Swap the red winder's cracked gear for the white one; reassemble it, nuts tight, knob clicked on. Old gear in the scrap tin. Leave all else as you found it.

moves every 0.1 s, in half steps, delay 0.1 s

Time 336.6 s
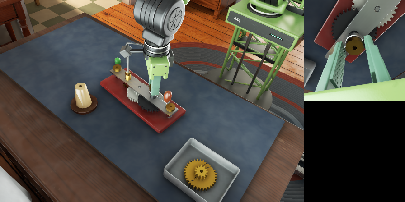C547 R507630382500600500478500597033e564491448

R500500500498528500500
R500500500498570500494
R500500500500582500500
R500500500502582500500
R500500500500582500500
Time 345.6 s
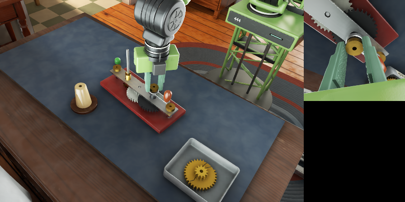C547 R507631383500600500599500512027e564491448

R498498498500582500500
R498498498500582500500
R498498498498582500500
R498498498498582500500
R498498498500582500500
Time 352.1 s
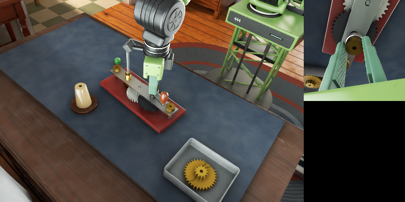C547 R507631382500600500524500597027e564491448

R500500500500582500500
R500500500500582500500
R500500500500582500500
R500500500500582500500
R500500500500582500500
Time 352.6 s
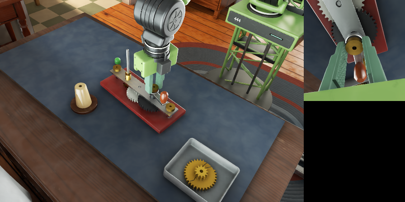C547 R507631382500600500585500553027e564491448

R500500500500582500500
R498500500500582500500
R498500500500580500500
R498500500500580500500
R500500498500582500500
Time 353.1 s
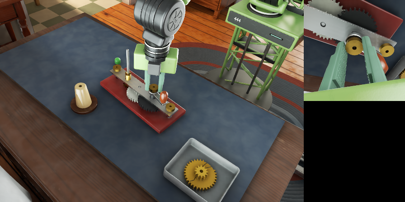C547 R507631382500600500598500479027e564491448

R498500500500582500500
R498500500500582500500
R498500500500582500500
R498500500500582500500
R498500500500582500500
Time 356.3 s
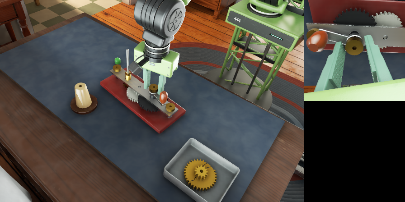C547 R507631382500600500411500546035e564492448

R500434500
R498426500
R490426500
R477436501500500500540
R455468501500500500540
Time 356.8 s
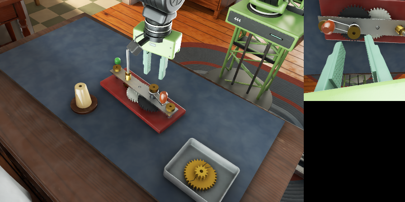C547 R506614382500600500411500546035e568485453

R433498501500500500540
R414522499500500500540
R408526502500500500536
R406530501
R404532501
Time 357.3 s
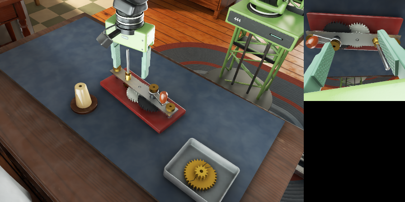C547 R488613383500600500411500546085e558492454

R406530501
R408528502
R412528500
R420526500
R441518500
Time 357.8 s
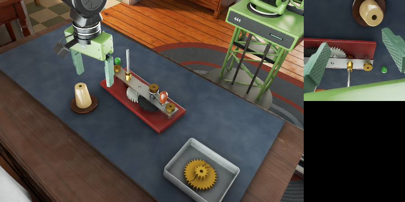C547 R465620383500600500411500546092e541508452

R461512500
R482504500
R494502499
hold
R500500500
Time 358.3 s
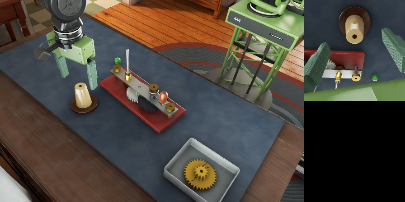C547 R453624383500600500411500546092e535515451

hold
hold
R500518500
R498538500
R498550500
R500550502
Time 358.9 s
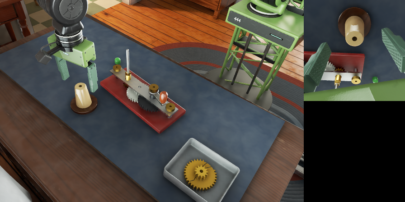C547 R453628383500600500411500546092e534517450

R502548500
R500550500
R500550500
R500550500
R500542500
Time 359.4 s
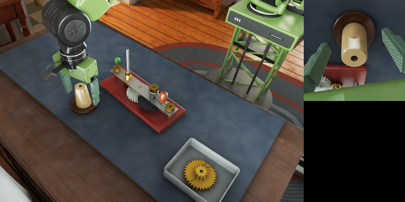C547 R453642384500600500411500546092e531523448

R500530500
R500516500
R500506500
hold
R500500500500500500460
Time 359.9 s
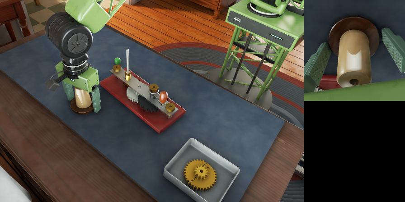C547 R453649384500600500411500546092e530526447

R500500500500500500460
R500500500500500500460
R500500500500500500460
R500500500500500500490
R500500500500500500490
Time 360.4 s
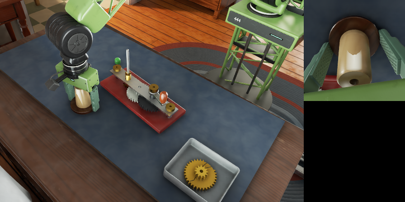C547 R453649384500600500411500546082e530526447

R500500500500500500490
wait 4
R500480500
R500456500
R500432500
R500422500
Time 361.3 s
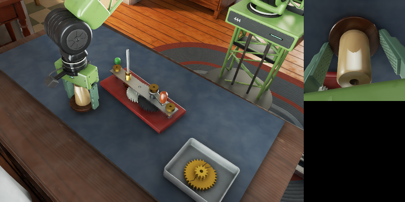C547 R453644384500600500411500546082e531524448

R504414501500498500500
R507414504500496500500
R524422513500486500500
R543430527500476500500
R562438535500468500500
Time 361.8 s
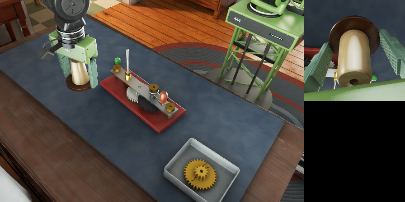C547 R455623385500600500409500541082e537512452

R571446541500464498500
R573450543500462498500
R573448543500462498500
R569452541502464500500
R562460535502466500500
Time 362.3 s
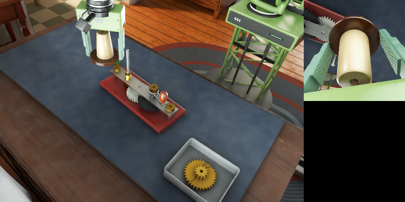C547 R474607395500600499400500509082e552490462

R553478531500472498500
R542496525500478498500
R524516513500488500500
R509524504500496500500
R500520500
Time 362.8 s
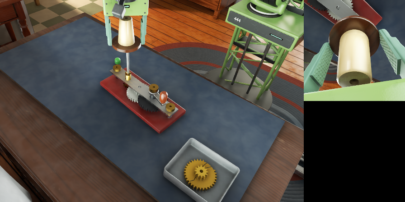C547 R487603403500600500401500486082e561480468

R500508500
hold
R500500500
hold
hold
R500500500
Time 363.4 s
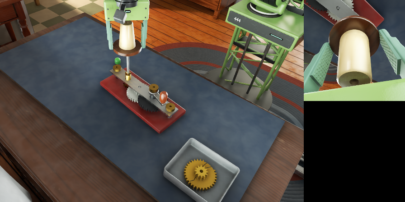C547 R487606403500600500401500485082e560481467

R500504500
R500508500
R500510500
R500510500
R500510500
R500512500
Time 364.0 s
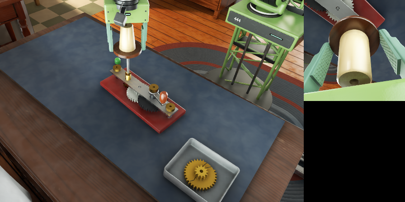C547 R487608403500600500401500485082e560482467

R500510500
R500510500
R500512500
R500512500
R500510500
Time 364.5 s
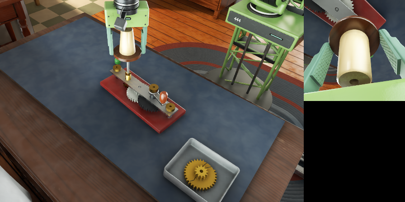C547 R487611403500600500401500485082e559483466

R500510500
hold
hold
hold
hold
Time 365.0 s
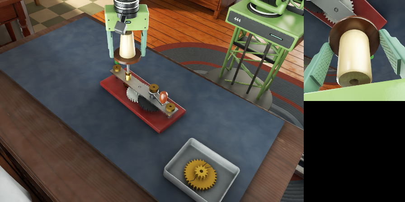C547 R487613403500600500401500485082e558484465

R500520500
R502540500
R500552500
R500548500
R500544500
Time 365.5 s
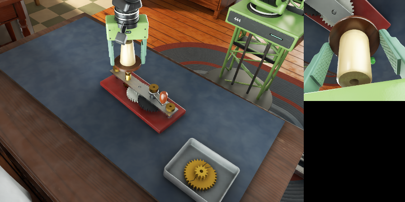C547 R487622403500600500401500485082e556487463

R500536500
R500518500
hold
R500500500
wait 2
R500502500
R500506500
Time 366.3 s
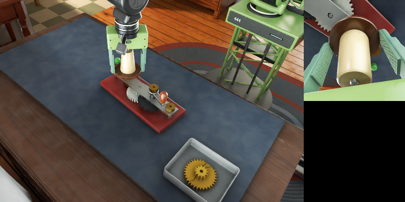C547 R487628403500600500401500485082e553490461

R500510500
R500510500
R500508500
R500508500
hold
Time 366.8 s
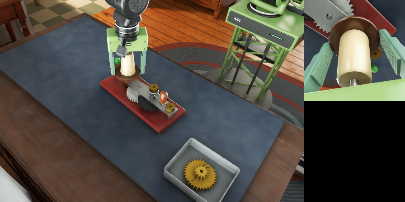C547 R487631403500600500401500485082e552491460

hold
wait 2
R500502500500498500510
R500500500
hold
hold
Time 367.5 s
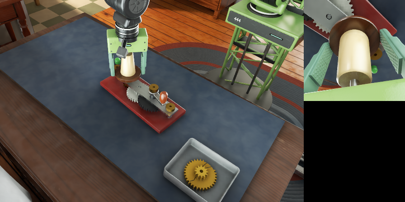C547 R487631403500600500401500485090e552491460

hold
hold
R500478500
R500456500
R502434500
R500424500
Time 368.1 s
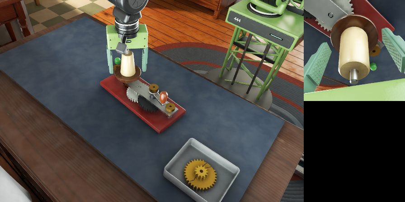C547 R487626403500600500401500485092e554489462

R500420500
R500426502
R496444509
R492464521500500500460
R488498530500502500460
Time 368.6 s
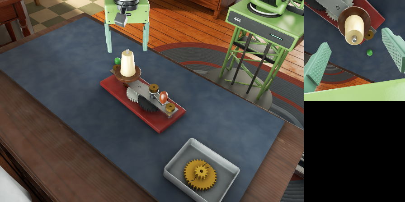C547 R487607404500600500401500485092e560481468

R486530538500502500460
R482556547
R480568557
R477570563500500500460
R477572565500500500461
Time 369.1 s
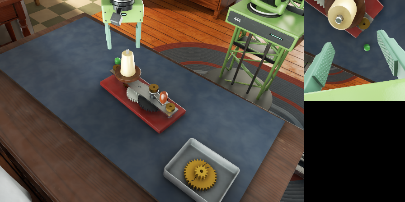C547 R483616415500600500401500485069e555482472

R477574565
R477574563
R478570559
R481562553
R486546540
